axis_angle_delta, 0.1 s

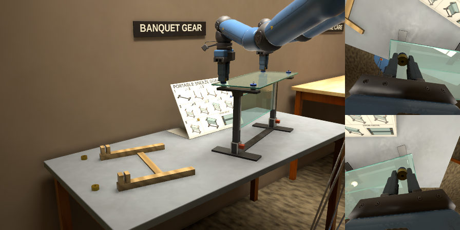R 572 -648 342, 0 0 -100, -13 -99 0, 25. L 594 -173 341, 0 0 -100, -6 -100 0, 26. Base. Camera 23 1075 532, 54 -80 -25, -83 -56 -2

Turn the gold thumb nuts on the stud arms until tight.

right position: 0.0 0.0 0.0; rotation: -0.01 0.00 -1.00 14.9; gripper: 3.6
left position: 0.0 0.0 0.0; rotation: 0.01 -0.03 -1.00 14.7; gripper: 3.6
base: 0.0 0.0 0.0
